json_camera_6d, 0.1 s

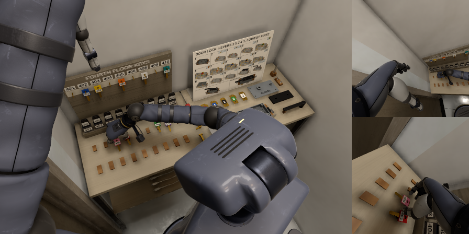R -261 104 1137, -7 40 91, -93 31 -21, 22, tips 15 21 124, 15 73 126, 7 43 74, -10 40 66, -21 39 60. L -177 -121 435, -1 55 84, 73 58 -37, 96, tips 15 12 123, 21 -106 124, 4 -106 125, -13 -107 122, -28 -104 102. Base. Camera 1061, 1 -55 -84
{"right": {"position": [-0.261, 0.104, 1.137], "rotation": [0.372, 0.860, -0.349, -0.925, 0.313, -0.214], "gripper": 0.022, "thumb": [0.015, 0.021, 0.124], "index": [0.015, 0.073, 0.126], "middle": [0.007, 0.043, 0.074], "ring": [-0.010, 0.040, 0.066], "little": [-0.021, 0.039, 0.060]}, "left": {"position": [-0.177, -0.121, 0.435], "rotation": [0.685, -0.607, 0.403, 0.728, 0.577, -0.369], "gripper": 0.096, "thumb": [0.015, 0.012, 0.123], "index": [0.021, -0.106, 0.124], "middle": [0.004, -0.106, 0.125], "ring": [-0.013, -0.107, 0.122], "little": [-0.028, -0.104, 0.102]}, "base": [0.000, 0.000, 0.000]}

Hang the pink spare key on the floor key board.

{"right": {"position": [-0.270, 0.117, 1.158], "rotation": [0.364, 0.866, -0.343, -0.929, 0.308, -0.207], "gripper": 0.022, "thumb": [0.015, 0.022, 0.124], "index": [0.015, 0.072, 0.126], "middle": [0.007, 0.044, 0.074], "ring": [-0.010, 0.040, 0.066], "little": [-0.021, 0.039, 0.060]}, "left": {"position": [-0.178, -0.121, 0.435], "rotation": [0.685, -0.607, 0.403, 0.728, 0.578, -0.369], "gripper": 0.096, "thumb": [0.015, 0.012, 0.123], "index": [0.021, -0.106, 0.124], "middle": [0.004, -0.106, 0.125], "ring": [-0.013, -0.107, 0.122], "little": [-0.028, -0.104, 0.102]}, "base": [0.000, 0.000, 0.000]}
